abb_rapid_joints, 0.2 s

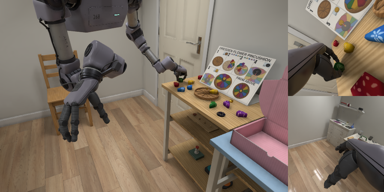R joints -11 -8 130 -51 -93 81, 340 -371 254, 34 -12 -93, -6 -99 10, 96, tips 15 -12 123, 26 105 124, 5 106 125, -16 106 122, -40 102 103. L joints -40 38 84 -31 -52 100, 175 640 26, -13 35 -93, -53 -82 -23, 14, tips 14 -26 124, 22 -66 125, 5 -44 68, -11 -40 60, -27 -38 55. Torso joints 741. Base. Camera 706 -634 566, -51 73 -45, 83 56 -1
T_ROB_R: MoveAbsJ [-10.9,-8.0,129.8,-50.5,-93.3,81.1], vmax, fine, tool0;
T_ROB_R: g_MoveTo 96.0;
T_ROB_R: Set_thumb [15.0,-12.0,123.1];
T_ROB_R: Set_index [25.9,105.4,124.4];
T_ROB_R: Set_middle [5.0,106.3,125.3];
T_ROB_R: Set_ring [-16.1,106.2,121.7];
T_ROB_R: Set_little [-39.7,102.0,103.2];
T_ROB_L: MoveAbsJ [-39.8,37.9,84.4,-31.4,-51.8,100.0], vmax, fine, tool0;
T_ROB_L: g_MoveTo 13.9;
T_ROB_L: Set_thumb [14.1,-25.9,124.2];
T_ROB_L: Set_index [22.2,-65.9,125.4];
T_ROB_L: Set_middle [5.0,-43.6,67.8];
T_ROB_L: Set_ring [-11.5,-40.3,59.9];
T_ROB_L: Set_little [-27.2,-37.7,54.7];
Set_torso [741.3];
Set_base [0.0,0.0,0.0];

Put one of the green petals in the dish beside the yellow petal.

T_ROB_L: g_MoveTo 0.1;
T_ROB_L: Set_thumb [16.1,-37.4,121.2];
T_ROB_L: Set_index [21.2,-55.7,122.6];
T_ROB_L: Set_middle [5.0,-43.6,64.8];
T_ROB_L: Set_ring [-11.4,-40.8,57.8];
T_ROB_L: Set_little [-27.1,-38.2,53.4];
Set_base [-0.1,-0.1,0.0];
